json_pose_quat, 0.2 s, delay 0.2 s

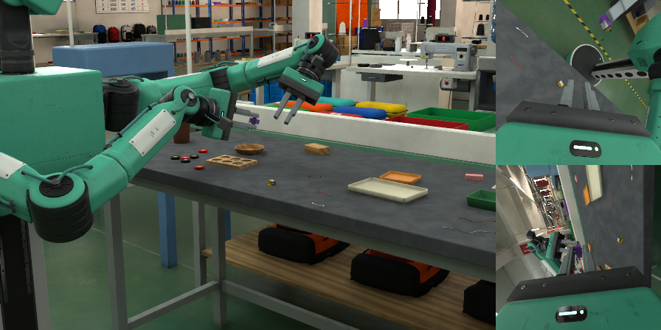R 419 383 200, 16 95 -26, -6 -26 -96, 16. L 386 541 184, -12 -64 -76, -81 -38 44, 20. Camera 1403 -721 458, -65 72 -24, 74 67 -1
{"right": {"position": [0.419, 0.383, 0.200], "rotation": [0.605, -0.791, 0.075, -0.045], "gripper": 0.016}, "left": {"position": [0.386, 0.541, 0.184], "rotation": [0.327, 0.825, -0.449, 0.107], "gripper": 0.020}}

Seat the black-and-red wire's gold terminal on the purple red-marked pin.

{"right": {"position": [0.418, 0.383, 0.200], "gripper": 0.000}, "left": {"position": [0.391, 0.596, 0.139], "rotation": [0.153, 0.646, -0.738, 0.119]}}
